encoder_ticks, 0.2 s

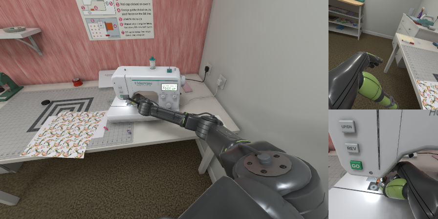R joints 49 34 -54 77 2 -48 107, 706 -241 91, 60 32 -74, 68 -68 26, 0, tips 27 64 111, 23 96 126, 5 40 64, -10 38 59, -22 38 54. L joints 7 13 8 129 -14 -82 88, 493 363 164, 77 -14 -62, -19 -98 -1, 96, tips 15 12 123, 21 -106 124, 4 -106 125, -13 -107 122, -28 -104 102. Torso joints 370. Base. Head -35 42. Camera 91 -48 596, 61 -43 -67, -58 -82 0
2602,2432,1435,2922,2067,1498,3266,0,27,64,111,23,96,126,5,40,64,-10,38,59,-22,38,54,2125,2193,2144,3515,1888,1114,3051,96,15,12,123,21,-106,124,4,-106,125,-13,-107,122,-28,-104,102,370,0,0,2048,1646,2522

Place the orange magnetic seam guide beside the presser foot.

2601,2436,1436,2924,2069,1497,3266,1,26,73,103,21,87,127,5,40,64,-10,37,59,-22,38,55,2125,2192,2144,3516,1887,1114,3051,96,15,12,123,21,-106,124,4,-106,125,-13,-107,122,-28,-104,102,370,0,0,2048,1646,2522
